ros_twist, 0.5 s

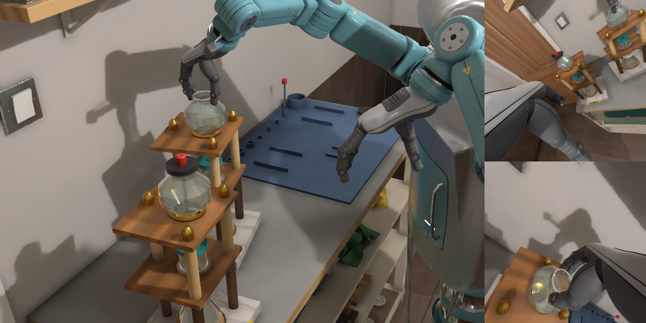R 613 -115 385, -2 -2 -100, 71 -71 0, 44, tips 16 16 125, 24 75 125, 6 75 125. L 341 269 401, 0 0 -100, -100 0 0, 96, tips 15 12 123, 21 -106 124, 4 -106 125. Base. Camera 595 1044 878, -4 -87 -50, -100 8 -6

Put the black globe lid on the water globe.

right_twist: {linear: {x: 0.000, y: 0.000, z: 0.000}, angular: {x: 0.00, y: 0.00, z: 0.00}}
right_gripper: {position: 0.057}
right_thumb: {thumb_x: 0.000, thumb_y: -0.011, thumb_z: 0.000}
right_index: {index_x: 0.000, index_y: 0.013, index_z: 0.000}
right_middle: {middle_x: 0.000, middle_y: 0.014, middle_z: 0.000}
left_twist: {linear: {x: 0.000, y: 0.000, z: 0.000}, angular: {x: 0.00, y: 0.00, z: 0.00}}
left_gripper: {position: 0.096}
left_thumb: {thumb_x: 0.000, thumb_y: 0.000, thumb_z: 0.000}
left_index: {index_x: 0.000, index_y: 0.000, index_z: 0.000}
left_middle: {middle_x: 0.000, middle_y: 0.000, middle_z: 0.000}
cmd_vel: {linear: {x: 0.000, y: 0.000}, angular: {z: 0.000}}
